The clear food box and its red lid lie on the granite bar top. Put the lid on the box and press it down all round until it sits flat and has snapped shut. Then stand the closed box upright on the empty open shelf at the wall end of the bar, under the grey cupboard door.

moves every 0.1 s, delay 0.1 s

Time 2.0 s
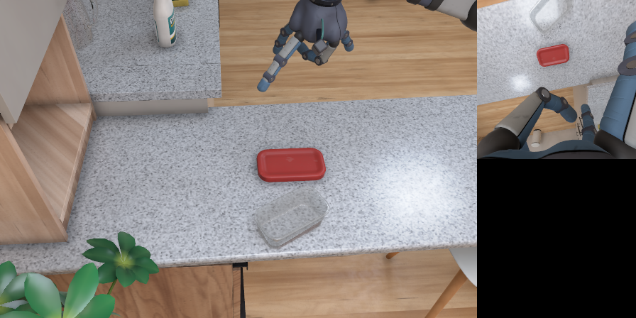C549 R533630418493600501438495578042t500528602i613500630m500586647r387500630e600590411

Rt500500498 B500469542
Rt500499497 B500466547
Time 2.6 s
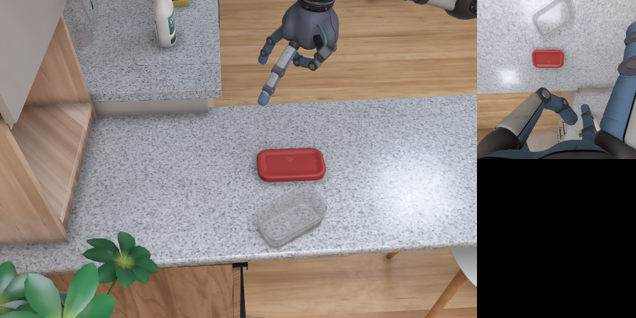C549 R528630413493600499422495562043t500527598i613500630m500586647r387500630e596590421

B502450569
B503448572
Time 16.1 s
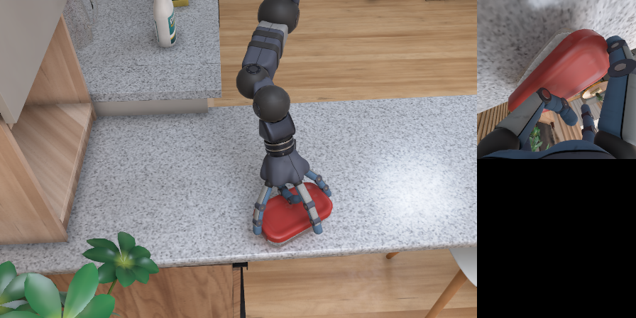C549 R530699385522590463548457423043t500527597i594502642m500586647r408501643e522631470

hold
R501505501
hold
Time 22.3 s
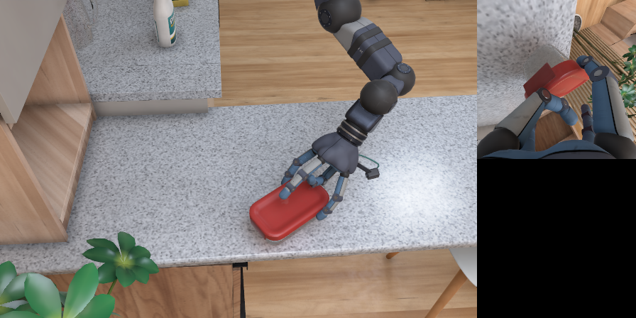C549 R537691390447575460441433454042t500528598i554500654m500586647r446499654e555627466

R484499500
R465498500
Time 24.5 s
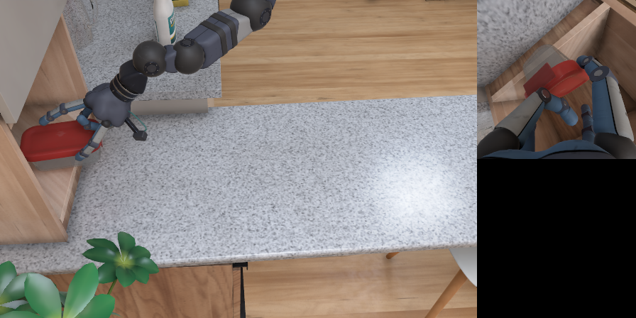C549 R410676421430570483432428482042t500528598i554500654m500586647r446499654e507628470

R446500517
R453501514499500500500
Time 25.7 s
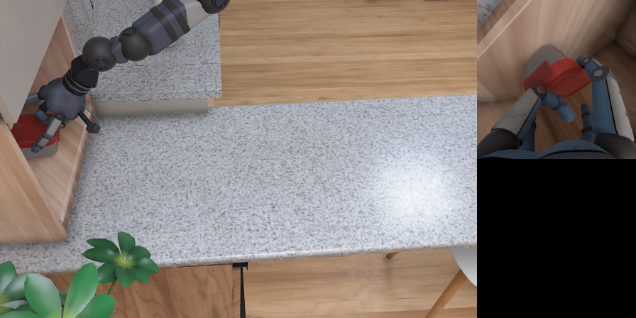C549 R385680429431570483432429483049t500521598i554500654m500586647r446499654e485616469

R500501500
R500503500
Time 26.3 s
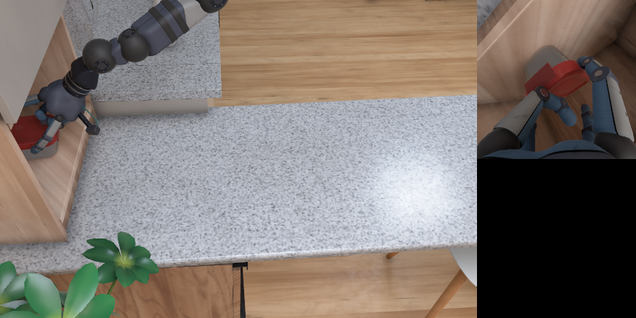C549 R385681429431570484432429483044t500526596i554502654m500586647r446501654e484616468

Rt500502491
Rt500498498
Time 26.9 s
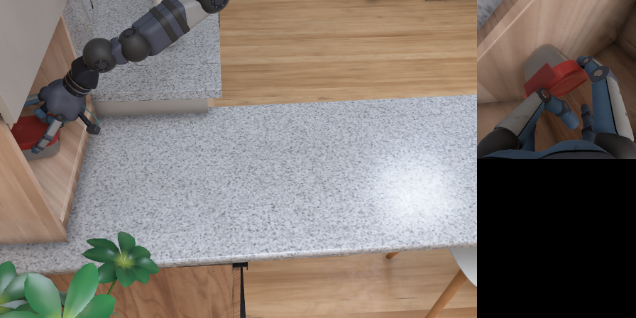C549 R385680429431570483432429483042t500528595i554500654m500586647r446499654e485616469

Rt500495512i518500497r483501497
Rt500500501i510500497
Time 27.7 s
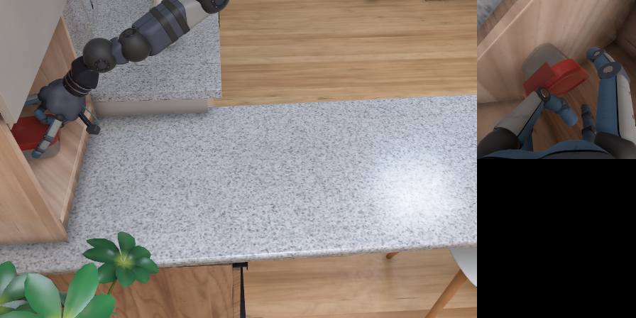C549 R385680429430570483432429483044t500526596i571500650m500586647r429500650e485616469

Ri503500497r497500497
Rt500501502i499500498r500500498
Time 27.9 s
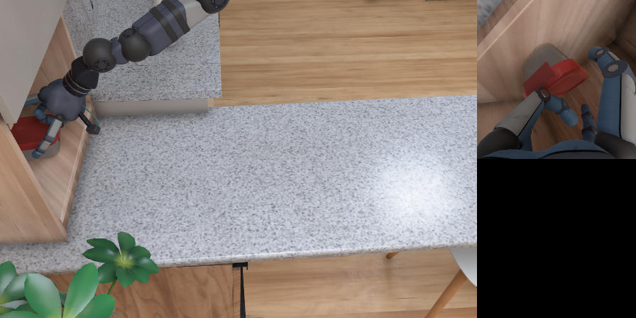C549 R385680429430570483432429483043t500527597i574500648m500586647r426500648e485616469

Rt500500502r502500499
R500498500t500500503
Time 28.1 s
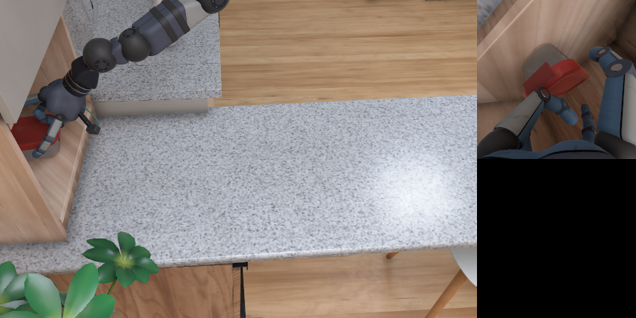C549 R385680429430570483432429483042t500528598i573500647m500586647r426500647e485616469

R503489501
R510483502
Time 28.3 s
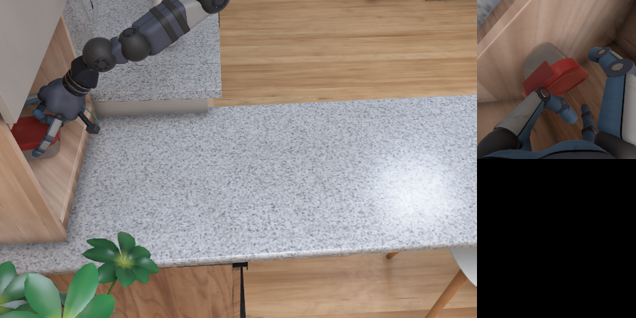C549 R385679429430570483432428483043t500527600i572500647m500586647r428500647e485616469

R529485503t500500498
R547489504t500500497
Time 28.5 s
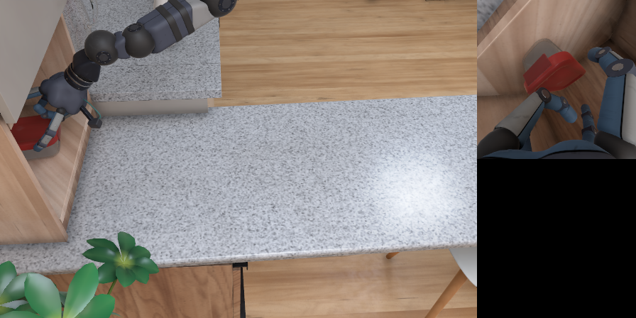C549 R388675430430570483432428483043t500527601i572500647m500586647r428500647e488619470

R558494504
R558496503
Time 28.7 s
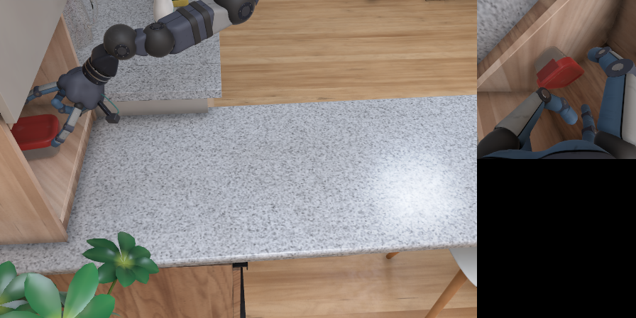C549 R400673431431570483432429483042t500527599i572500647m500586647r428500647e498625473

R556498502
R552499502t500500501
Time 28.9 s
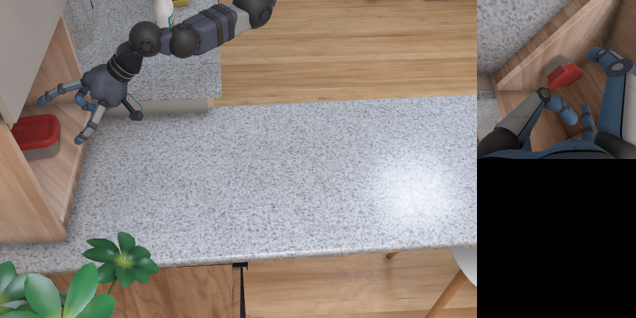C549 R413672432431570483432428483042t500527598i572500647m500586647r428500647e508630477

R542499502
R531499501t500500502
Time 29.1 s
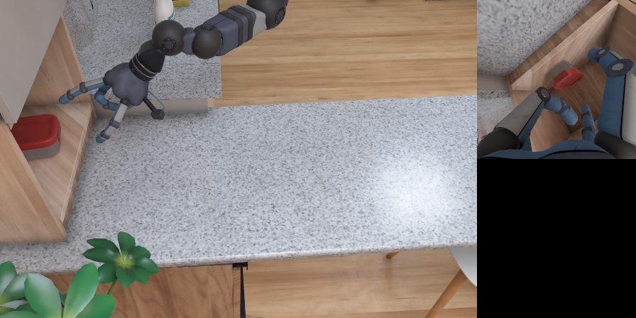C549 R424672432431570483432428483042t500528599i572500647m500586647r428500647e516633480

R516500500t500500502
hold
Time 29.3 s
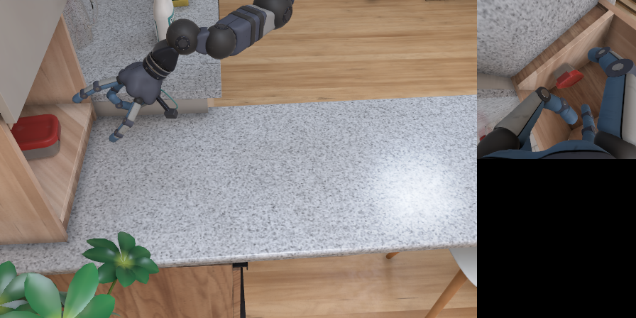C549 R430671432430570483432428483042t500527600i572500647m500586647r428500647e520634482

Rt500500498
hold
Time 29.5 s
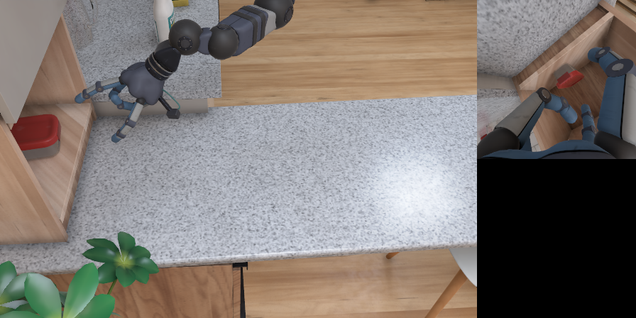C549 R430672432430570483432428483042t500527601i572500647m500586647r428500647e520634482

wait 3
Rt500500501
hold
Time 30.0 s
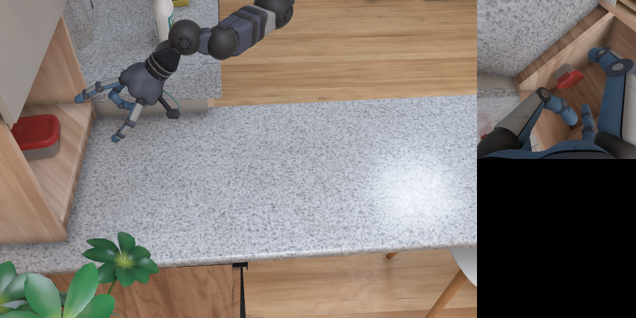C549 R430672432430570483432429483042t500528599i572500647m500586647r428500647e520634482

Rt500500502
Rt500500502
Rt500500501
Rt500500498
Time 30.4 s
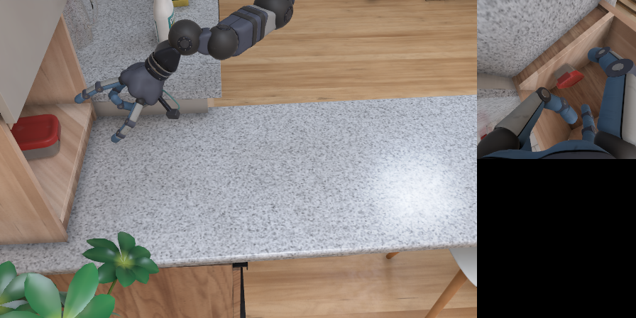C549 R430672432430570483432429483042t500527600i572500647m500586647r428500647e520634482

hold
hold
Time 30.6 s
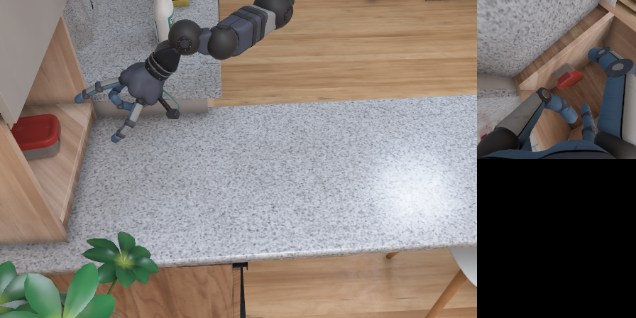C549 R430672432430570483432429483042t500528600i572500647m500586647r428500647e520634482

hold
hold
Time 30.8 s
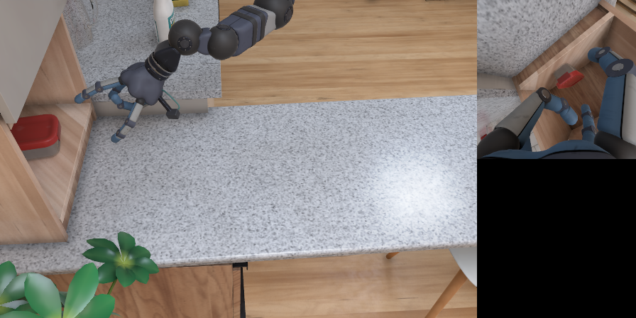C549 R430672432430570483432429483042t500528598i572500647m500586647r428500647e520634482

Rt500500501
hold
Rt500500502
hold
hold
Rt500500498
hold
hold
hold
hold
Rt500500501
hold
Rt500500502
Rt500500502
Rt500500501
Rt500500498
hold
hold
hold
hold
Rt500500501
hold
Rt500500502
hold
hold
Rt500500498
hold
hold
hold
hold
Rt500500501
hold
Rt500500502
hold
hold
Rt500500498
hold
hold
hold
hold
Rt500500501
hold
Rt500500502
Rt500500502
Rt500500501
Rt500500498
Rt500499497
hold
Rt500500499
hold
Rt500500501
hold
Rt500500502
Rt500501502
Rt500501501
Rt500500498
hold
hold
hold
hold
Rt500500501
Rt500500502
hold
Rt500500502
Rt500500501
Rt500500498
hold
hold
hold
hold
Rt500500501
hold
Rt500500502
hold
hold
Rt500500498
hold
hold
hold
hold
Rt500500501
hold
Rt500500502
hold
hold
Rt500500498
hold
hold
hold
hold
Rt500500501
hold
Rt500500502
hold
hold
Rt500500498
hold
hold
hold
hold
Rt500500501
hold
Rt500500502
hold
hold
Rt500500498
hold
hold
hold
hold
Rt500500501
hold
Rt500500502
Rt500500502
Rt500500501
Rt500500498
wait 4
Rt500500501
hold
Rt500500502
hold
hold
Rt500500498
Rt500499497
hold
hold
hold
Rt500501501
hold
Rt500501502
Rt500500502
Rt500500501
Rt500500498
done
